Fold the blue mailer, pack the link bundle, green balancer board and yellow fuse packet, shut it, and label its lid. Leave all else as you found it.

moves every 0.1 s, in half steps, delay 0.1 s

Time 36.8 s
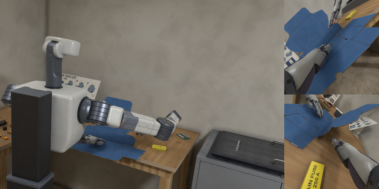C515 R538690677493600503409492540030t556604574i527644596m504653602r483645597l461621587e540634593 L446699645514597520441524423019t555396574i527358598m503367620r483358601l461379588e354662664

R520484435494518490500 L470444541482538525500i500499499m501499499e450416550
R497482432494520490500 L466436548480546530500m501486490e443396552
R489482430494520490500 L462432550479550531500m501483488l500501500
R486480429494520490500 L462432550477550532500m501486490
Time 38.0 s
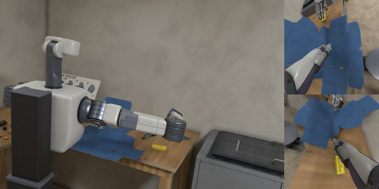C515 R539682648508599493424511564030t556604574i527644596m504653602r483645597l461622587e547620559 L431672664475597494406474478030t555396574i527356597m504346602r483355598l461380588e338625678

hold
R499498498
R499498498l500499500 L501502497
R499498498
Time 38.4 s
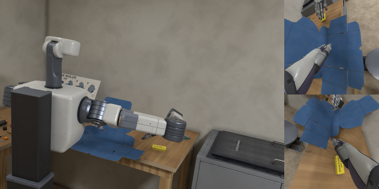C515 R539682648508599493424511564030t556604574i527644596m504653602r483645597l460624584e547620558 L431673664475597494406474478030t555396574i527356597m504346602r483355598l461380588e339625678

hold
hold
hold
R500496500e501490502 L500496500
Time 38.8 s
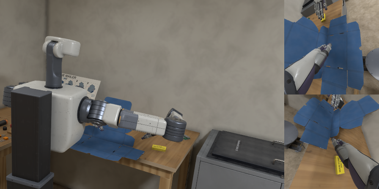C515 R539682647508599493424511564030t556604574i527644596m504653602r483645597l460623585e547619558 L431673664475597494406474478030t555396574i527356597m504346602r483355598l461379588e339626678

R500484500e500480500 L500484500e500482500
R500468500e500466500 L500468500e500466500
R499456498e500456500 L500456500e500454500
R500444500e500448500 L500446500e500446500
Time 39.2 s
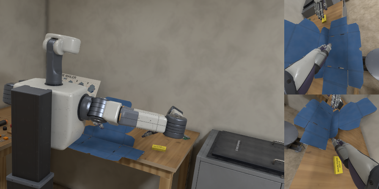C515 R539676647508599493424511564030t556604574i527644596m504653602r483645597l460623585e547613558 L431667664475597494406474478030t555396574i527356597m504346602r483355598l461379588e339620678

R500440500e500446500 L498440501e501444502
R500450500e500454500 L500448500e500452500
R500454500e500456500 L500452500e500454500
R500454500e500454500 L500452500e500454500
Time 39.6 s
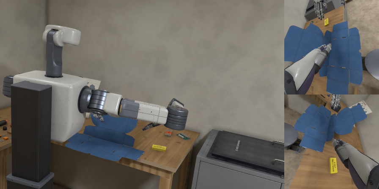C515 R539665647508599493424511564030t556604574i527644596m504653602r483645597l460623585e547604558 L431656664475597494406474478030t555396574i527356597m504346602r483355598l461379588e339609678

R500452500e500454500 L500454500e500454500
R500454500e500454500 L500456500e500456500
R502458499e500456500 L500458500e500456500
R503458501e500456500 L500460500e500458500
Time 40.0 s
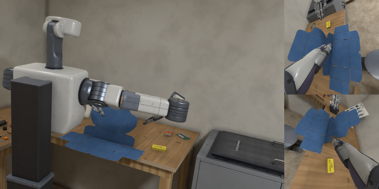C515 R539656647508599493424510564030t556604574i527644596m504653602r483645597l460623585e547594558 L430647664475597494406474478030t555396574i527356597m504346602r483355598l461379588e339600678

R500460500e500458500 L500460500e500458500
R500466500e500460500 L500466500e499462498
R499480498e500470500 L500480500e499474498
R500494500
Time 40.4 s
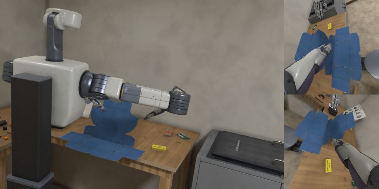C515 R539649647508599493424511564030t556604574i527644596m504653602r483645597l460623585e547588558 L431641664475597494406474478030t555396574i527356597m504346602r483355598l461379588e339594678

hold
hold
hold
hold
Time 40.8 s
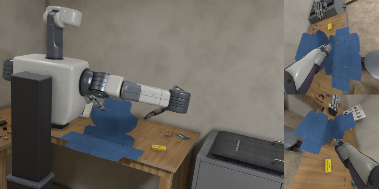C515 R539649648508599493424511564030t556604574i527644596m504653602r483645597l460623585e547587558 L431641664475597494406474478030t555396574i527356597m504346602r483355598l461379588e339593678

Ll499498497
Lt511508505i499505506m500503503r500501501
Lt523532520i499514514m501512511r501523517l500506505
Lt514562538i498528522m502529519r504575518l506540517
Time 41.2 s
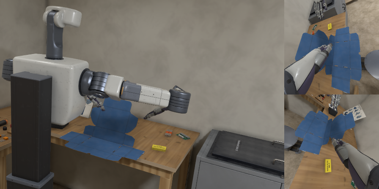C515 R539649647508599493424511564030t556604574i527644596m504653602r483645597l460623585e547587558 L430640664475597494406474478032t562400577i526359600m504348604r483357599l460379588e339593678

Lt480584544i498529520m502533518r507598482l515573499
Lt442585530i498519512m501533512r506574453l517570466
Lt447557512i499512506r504528453l505539457
Lt467527500r501504478l506508472
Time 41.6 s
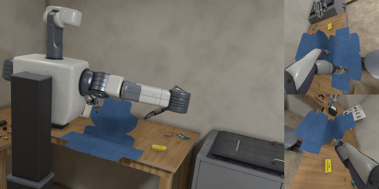C515 R539649647508599493424511564030t556604574i527644596m504653602r483645597l460623585e547587558 L430640664475597494406474478096t528502626i524391623m506391625r490460574l475462570e339593678

Lt487510497m500503500r500500492l504500493
R494504494500502500500 L503502501502502499500t495495500i500506502m500507500l502499497
R469528463495512496500 L512520505504512495500t498486501i500512502m500512500
R439554427490522492500 L521542508509522492500i500513501m500511500
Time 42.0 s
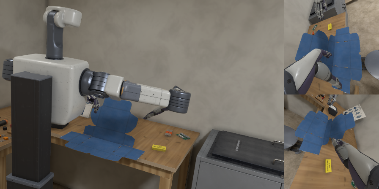C515 R537651645509599492426512566030t556604574i527644596m504653602r483645597l460623585e547586556 L432642664476597496405476481090t515505624i524400626m506400626r490460566l479461561e339594678

R419570406487526489500 L529554511514528487500i500510499m500511499l500500499
R415570402488526491500 L531556510515528486500i500508499m500511500
R414568404489524493500 L530556512513528486500t500498498i500511500m500512500
R411566408490524494500 L529558513514528487500t500492499i500506500m500506500
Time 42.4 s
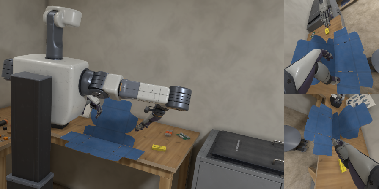C515 R521665626513597482440523576030t556604574i527644596m504653602r483645597l460623585e546579545 L438653667484598508401484498066t515495625i524414625m506415625r490460566l479461560e340601677

R406564411490520499500 L530558515514528487500t500490500i500505500m500505500
R403560413492518502500 L530558512514530487500t500498500m500502500
R397556415494514506500 L530556512513530486500t500489499i500508499m500509498r500500498l500500498
R393552421497510506500 L530556512513528486500t500497500i500502500m500502500r500499500l501500500
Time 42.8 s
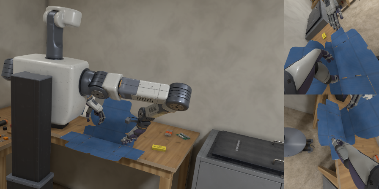C515 R501677608510596475450527582030t556604574i527644596m504653602r483645597l460623585e545578543 L444664670496598519402492517051t515487624i524420625m506421625r490460565l479461559e342607675

R391550425499508510500 L529556513513526486500t501484498i499507500m500507499r500499498l500500498e510522494
R397550431502508511500 L526556513512526488500t500503500i500498500m500497501r500500501l500500501
R409552444511508510500 L519550509510520489500
R425554458517508509500 L515544505508516493500t499508501
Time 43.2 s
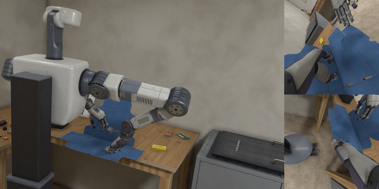C515 R481687594503597476453523585030t556604574i527644596m504653602r483645597l460623585e546586546 L450675673508596527406498533046t516482624i523422625m506422625r490460565l478461559e344611674

R436554470524510509500 L509540504506510494500
R448554482528510509500 L506536503
R456554491533510509500e480570482 L504534502502502499500
R458558499537510508500e470580464 L503532501
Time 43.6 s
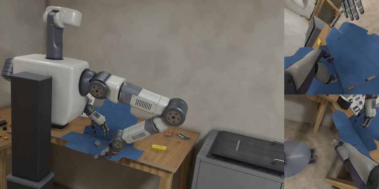C515 R469698591496600494457504590030t556604574i527644596m504653602r483645597l460623585e543600547 L452683673511595529407500538050t515486625i523421625m506421625r490460566l478461560e346615672

R456566500543514510500e455592450 L500536500500502500500
R457562509540514509500e451590457 L499536498
R464546521529510506500 L500528500
R474530538518506503500 L500522500
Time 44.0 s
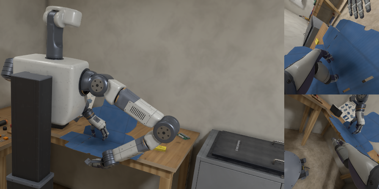C515 R460710593491598519466479592030t556604574i527644596m504653602r483645597l460623585e535616539 L452689673511595529408500538050t515486625i523421625m506421625r490460566l478461560e347618671

R481520546513504502500 L501518502
R483516550510504501500 L501516502
R482514548507504500500 L500514500
R482514548505504501500 L498516501i500499501
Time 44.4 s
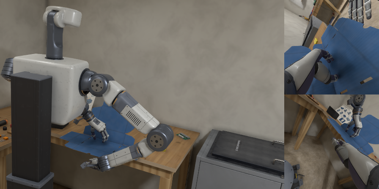C515 R457713601490596526468472591030t556604574i527644596m504653602r483645597l460623585e531623540 L452692673512595528408500538050t515486625i523422625m506421625r490460566l478461560e347619671

R484514549505504501500 L498522501
R488512542505504501500l500499501 L497524502i501497501
R495506526 Li502496501
Rl500500501 Li502494502
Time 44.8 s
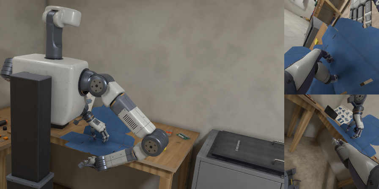C515 R454716610490595530471469590030t556604574i527644596m504653602r483645597l460622586e527630542 L452692673514595528408502539049t515486625i522424624m506421625r490460566l478461560e347619670

Rl500500501 L496524505i503494502
Li503493502
Rl500501499
Li503491501
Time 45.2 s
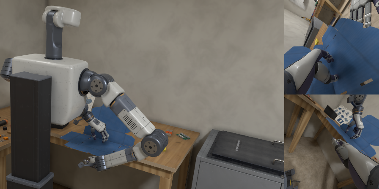C515 R454716610490595530471469590030t556604574i527644596m504653602r483645597l460622586e526631542 L452692673514595528408503539048t515486625i523424625m506421625r490460566l478461560e347619670

hold
R504502502 Li504490501
Li504490501
Li504489501
hold
Li504488501
R502498503
R499476503 Li504488501
R495448503 Li503487501
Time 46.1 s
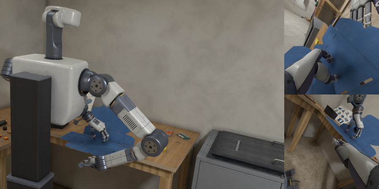C515 R454715610490595530471469590030t556604574i527644596m504653602r483645597l460623585e527630542 L452692673514595528408503538049t515486625i524423625m506421625r490460566l478461560e347619670

R490430506497500499500
R490428511r500501499l500501499e522476510 Li503486501
R498432524494500497500e525476523
R510436536490500494500l500501498 Li504485501
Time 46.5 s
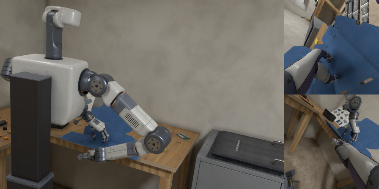C515 R452703611491596528471471591030t556604574i527644596m504653602r483643600l460621588e531625544 L452691673514595528408503538049t515486625i523423625m506421625r490460566l478461560e347619670

R522440550482496492500r500502498l500501498 Li504485500
R531448556476492491500r499503496l500502497
R539456558470488488500l499503496 L499526498501500506500
R544468555466484485500r497506492
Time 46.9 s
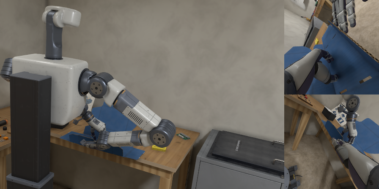C515 R456692619495599513467486593030t556604574i527644596m504653602r485639605l461621587e537619554 L452692674514595528408503538050t515486625i523421625m506421625r490460566l478461560e347619670

R546480552465482484500r495508490l499502498
R544492548469482486500r494508489
R532498535479490492500r494507490l500500501
R520502518r493506491
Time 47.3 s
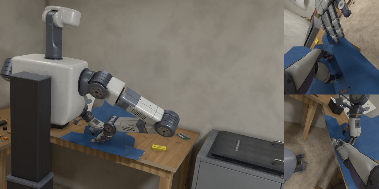C515 R463688625504600494456508590030t556604574i527644596m504653602r486642601l460624584e540615565 L452692674515595528408503538050t515486625i523421625m506421625r490460566l478461560e347619670

R510504508r493505491 Li505487501
Rr492505491
Rr492505491
Rr492506489 L499526498
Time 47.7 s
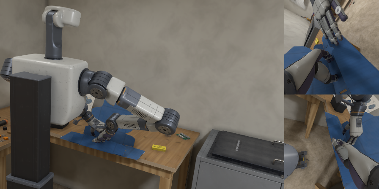C515 R464688627506599490455511588030t556604574i527644596m504653602r484645598l460623585e540614567 L452692674515595528408503538050t515486625i523421626m506421625r490460566l478461560e347619670

Rr491506488
Rr492506488
Rr493505489
Rr493505490
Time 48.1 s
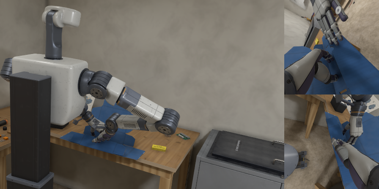C515 R464688627506599490455511588030t556604574i527644596m504653602r481650592l460623585e540614567 L452692674515595528408503538050t515486625i523421626m506421625r490460566l478461560e347619670

Rr495504490 Li505487500
Rr496503491
hold
Rr497503492
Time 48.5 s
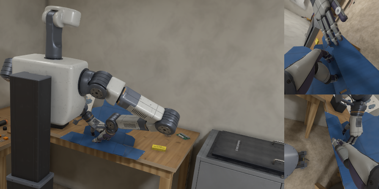C515 R465688627506599490455511588030t556604574i527644596m505653602r478653585l460623585e540614567 L452692674515595528408503538050t515486625i524421626m506421625r490460566l478461560e347619670

Rr499500498
Rr504495509
Rr505493513
R504506502498502501500m498500500r504494511 Li506486500
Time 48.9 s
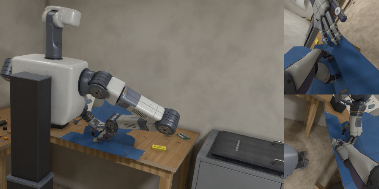C515 R465688627506599491455511589030t556604574i527644596m505653602r479651586l460623585e540614567 L452692674515595528408503538050t515486625i524421626m506421625r490460566l478461560e347619670

R496500481507504505500r503495509
R487492459518506510500
R502476443516496511500
R529462446507482505500m501500500r501495507
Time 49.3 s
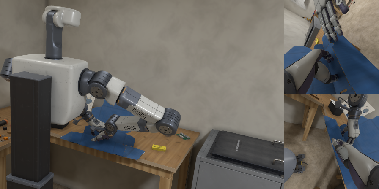C515 R463685621500600500455500589030t556604574i527644596m504653602r483648594l460623585e542611558 L452692674515595528408503538051t515486625i524420626m506421625r490460566l478461560e347619670

R557456462500476500500r500494508 Li505487500
R570458477497478499500r500496505
R590462499495488499500r499499500 Li504487500
R607466521494498497500r499502497
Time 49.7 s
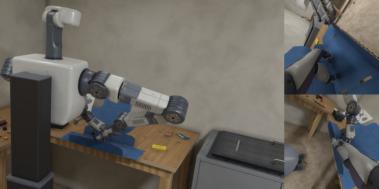C515 R475676615501600499443501582030t556604574i527644596m505653602r483641602l460623585e546589549 L452692674515595528408503538050t515486625i524421625m506421625r490460566l478461560e347619670

R618470535494504497500r499503496
R621470540492504498500
R621470540492504498500
R616472539494504497500
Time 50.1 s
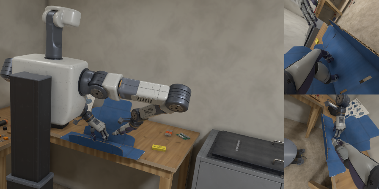C515 R496670621503600496445506583030t556604574i527644596m505653602r483641602l460623585e545580545 L452692674515595528408503538050t515486625i524421625m506421625r490460566l478461560e347619670

R580482525
R535494512
hold
R501502502
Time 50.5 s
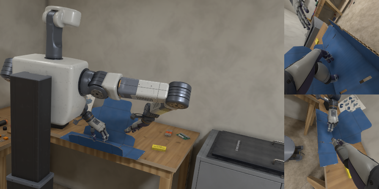C515 R509667625504600493446508584030t556604574i527644596m505653602r483641602l460623585e545576543 L452692674515595528408503538050t515486625i524421625m506421625r490460566l478461560e347619670

hold
Rt502499501i500499502 Li504487500
Rt517484510i499491510m500495506r500498501l500499501
Rt522456528i499483517m501483514r502459519l502483513
Rt503427543i498469523m501467520r505414503l510441516
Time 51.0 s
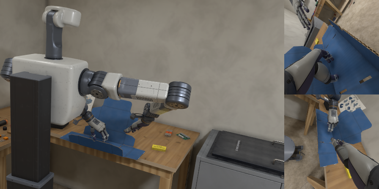C515 R509667625505600493446508584032t561600576i526641600m505652603r483640603l460623585e545576543 L452692674515595528408503538050t515486625i524421625m506421625r490460566l478461560e347619670

Rt461411541i498476516m501465517r507409465l517421487
Rt441426522i499484509m501472508r505445448l514439461
Rt457456505i499490504l512477461
Rt481480497
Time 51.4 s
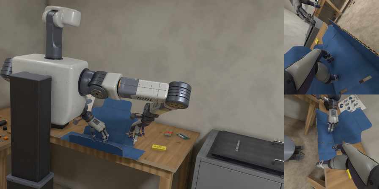C515 R509667625505600493446508584096t530500626i524611622m506610625r490540576l477539571e545576543 L452692674515595528408503538050t515486625i524420625m506421625r490460566l478461560e347619670

Rt492493498r500500494l501501494 Lt500500499
Rt493497499r500501496
hold
R506506515499508505500t498508501i500488501m500491500 Li504487501
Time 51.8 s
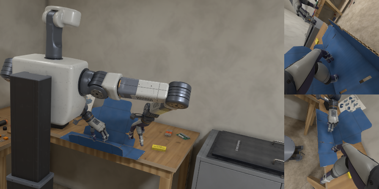C515 R509667625505600493446508584096t517488623i524605624m506607625r490540567l478539560e545576543 L452692674515595528408503538050t515485624i524420625m506421625r490460566l478461560e347619670

R518516550498528520500t500512501i500484501m500487500 Lt500500501
R532526586499548533500t500514501i500486500m500487500
R537532603498558540500i500488500m500487500
R538532605497562543500i500494500m500488500
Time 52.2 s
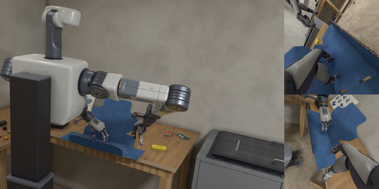C515 R511670636488599493465502594076t515500624i524589625m506593625r490540567l478539560e546585549 L452692674515595528408503538050t515486625i523421626m506421625r490460566l478461560e347619670

R536532604499562542500i500494500m500488500 Li504487500
R535532603499562542500t500502498i500495500m500495500e498556552
R535534603499560542500t500509499m500496500e496552556
R531536600500554539500t500501500i500499500m500499500e490556559
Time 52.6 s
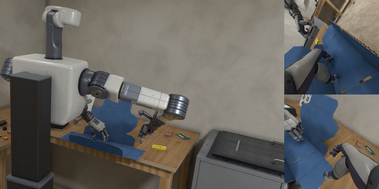C515 R517675656458591504507499600061t515505624i524581625m506581625r490540567l478539560e546597560 L452692674515595528408503538050t515486625i523421626m506421625r490460566l478461560e347619670

R516546599501538534500t500510500i500494500m500493499r500500498l501500499 Li505487500
R496552593506516529500t500501500i500501500m500501500r500500499l501500500
R471554582508496525500t500507500i500498500m500499500
R452548565510488522500t500501500i500503500m500504501
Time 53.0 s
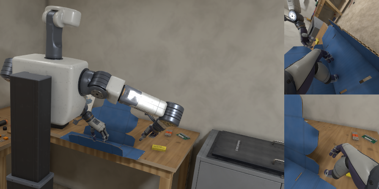C515 R517683676440579515527502596051t515512624i524578625m506578625r490540566l479540559e540613573 L452692674515595528408503538050t515486625i524421625m506421625r490460566l478461560e347619670

R444532535509490520500
R450518502507498519500t500499500i500503500
R465508465506510518500
R476506442507522519500t500498500i500502500m500501500
